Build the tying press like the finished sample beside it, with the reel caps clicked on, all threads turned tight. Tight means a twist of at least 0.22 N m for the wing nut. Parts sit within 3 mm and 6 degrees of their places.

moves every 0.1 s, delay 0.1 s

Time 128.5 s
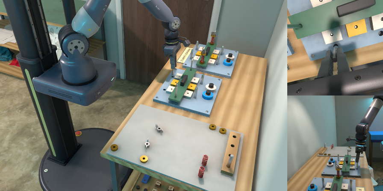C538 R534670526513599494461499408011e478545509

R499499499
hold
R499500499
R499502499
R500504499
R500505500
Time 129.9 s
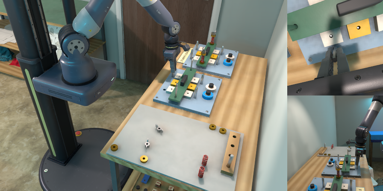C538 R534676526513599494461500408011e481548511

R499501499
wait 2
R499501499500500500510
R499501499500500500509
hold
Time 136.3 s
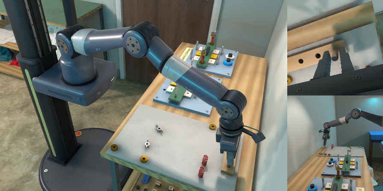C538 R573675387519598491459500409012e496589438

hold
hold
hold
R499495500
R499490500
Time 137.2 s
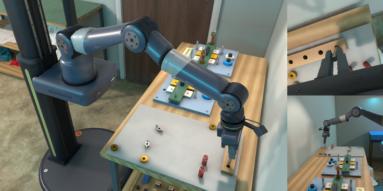C538 R572666389519598491459500409011e494580440

R482472540
R479476545501499500500
R478479548
R478481548
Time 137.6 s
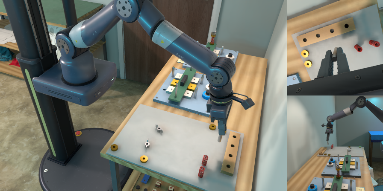C538 R563655408520598492460500408011e486559451

R478482548
R478483548
R478483549
R478484549500499501500
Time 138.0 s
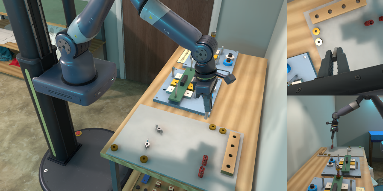C538 R554648429520598492460500408011e477545463

R478484548
R478485548
R478485548
R478486549
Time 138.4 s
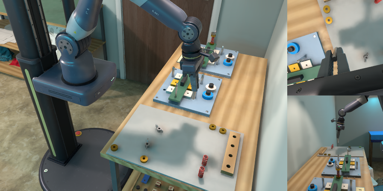C538 R544642449519598491460499408011e466535474

R477487550
R477491549501499500500
R478496550
R478501549
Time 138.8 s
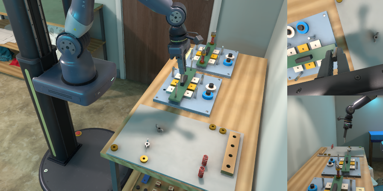C538 R534638471519598492461500408011e455529483

R479508547
R482514541
R485521535
R487526528
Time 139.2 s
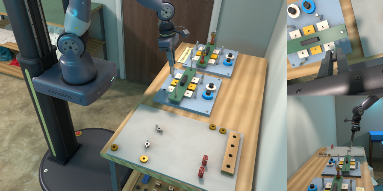C538 R526644489519598492461500408011e452528489

R490532522500499500500
R493535516
R495538511
R496537507
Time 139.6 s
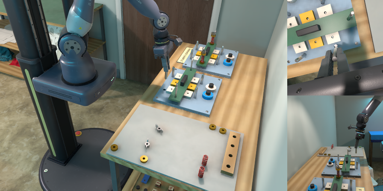C538 R522659497519598492462499407011e462532493

R498531503
R499521501
R499510500
hold
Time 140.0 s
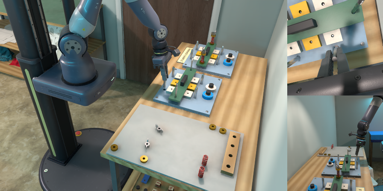C538 R522669498519598492462500407011e470537495

R499500499
R499499499
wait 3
R499499498
hold
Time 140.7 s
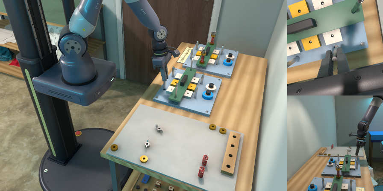C538 R522669497519598492462500407011e470537495

hold
hold
R500500500
R501502500
R501504500
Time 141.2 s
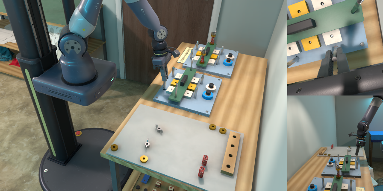C538 R522669497519598492462500407011e471537495

R500505500
R499505500
R499506499
R499505499
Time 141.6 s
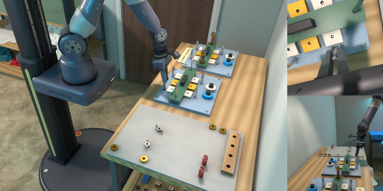C538 R522672498519598492462500407011e473539496

R499505499
R499505500
R499505499
R500505499
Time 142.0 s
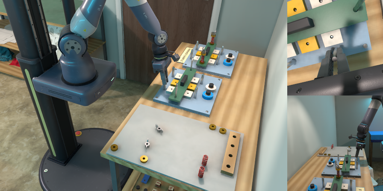C538 R522674498519598492462500407011e475540496

R500505499
R499504499
hold
hold
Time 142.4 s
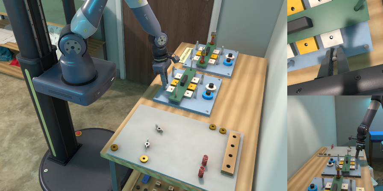C538 R522676497519598492462500407011e476541496

R499501500499500500510
R499501500499500500509
R499501499500500500500
hold
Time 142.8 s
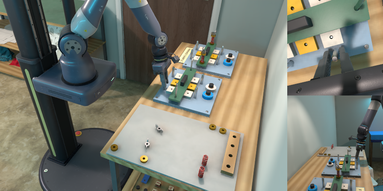C538 R522676498519598491462499407020e477541497

hold
hold
R500499500
hold
R499498500
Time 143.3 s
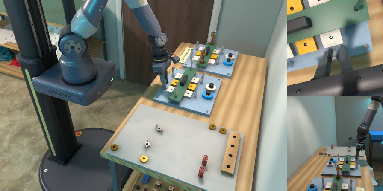C538 R522676498519598491462499407020e477541496

R499492499
R499484499
R499475499
R500467498
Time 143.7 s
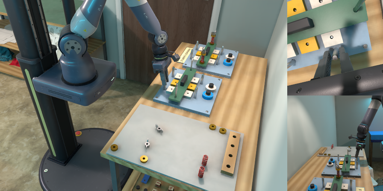C538 R522672497519598491462499407020e471538495

R505461491
R512459481501500501500
R521470469502499503500
R528483461502499504500
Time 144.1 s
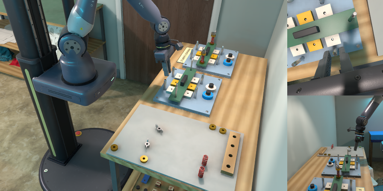C538 R526655492519598492462500407020e462532490

R532494456501499504500
R532500455501499504500
R532504454502499504500
R532506454502499504520
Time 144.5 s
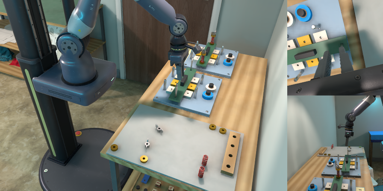C538 R540654474512599495464500407020e473538481

R532508455501499504500
R532510456501499504500
R531514457501499503500
R529517459501499503500
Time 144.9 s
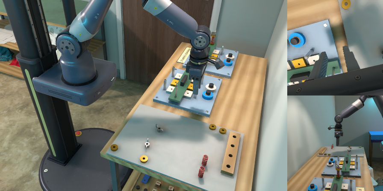C538 R555658455505600498465500406040e487551471

R525521464501499503500
R521525470501499502500
R516529477500499501500
R512532483500499501500
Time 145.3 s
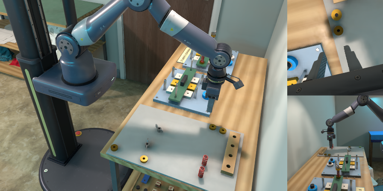C538 R566668441501600500467500406040e497567463

R507527491
R502520496
R500509499
R499503500
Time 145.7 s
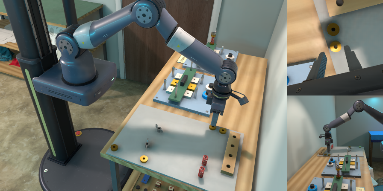C538 R569679437500600500468500405040e501574461

hold
hold
hold
R499500500
R499507499500501500500
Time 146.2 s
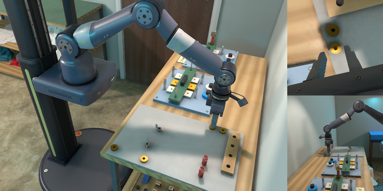C538 R569679437500600500468500405040e501574461

R499514499
R499516499
R499514500
R499509500
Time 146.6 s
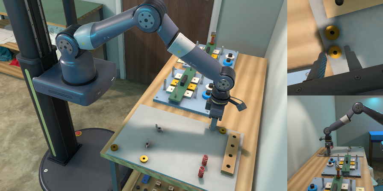C538 R569686437500600500467500406040e503578460

hold
R499499500
R499499500500500500460
R499499500
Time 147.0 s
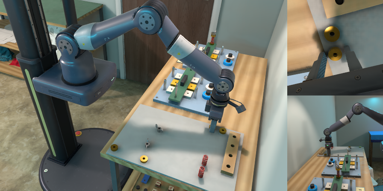C538 R569686437500600500467500406035e503578460

hold
hold
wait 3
R499491500
R499483503
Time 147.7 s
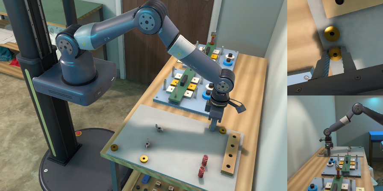C538 R569686437500600500467500406027e503578460

R497474515
R496470530
R495471542500501500500
R494477547
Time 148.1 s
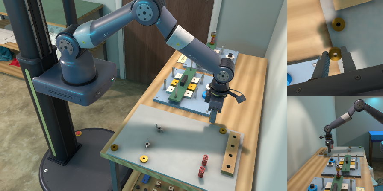C538 R568675446500600500467500406027e499567467

R494480550
R494481551
R494483551501501500500
R494483552
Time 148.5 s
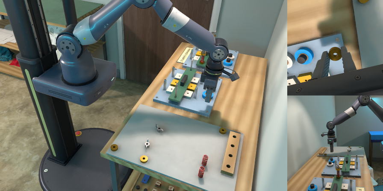C538 R565667467500600500466500406027e495559479

R494484551500501500500
R494484552500501500500
R493485552
R493485551501501500500
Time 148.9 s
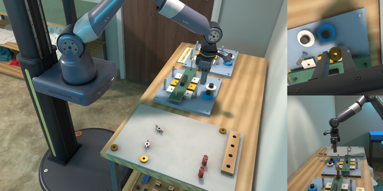C538 R562660490500600499464500407027e491553490

R493485552
R494487550500501500500
R494488550
R494490551
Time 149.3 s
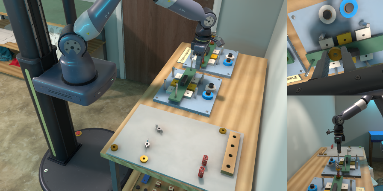C538 R559655512500600499463499407027e488551500

R495494546501501500500
R495498539
R496503527
R497508516
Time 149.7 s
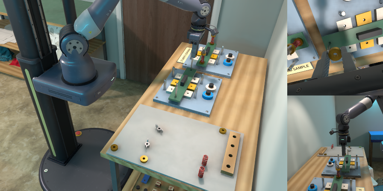C538 R557653531500600500462500407027e487552508

R498507507
hold
hold
hold
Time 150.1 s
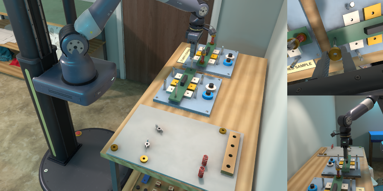C538 R557656534500600500462500407027e487553509

R500500499
R501502498
R501504498
R500505499
R499505500
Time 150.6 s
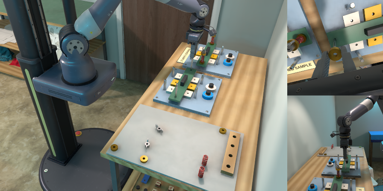C538 R557657533500600500462500407027e488554510

R499505500
R499505499
R499505499
R499504499
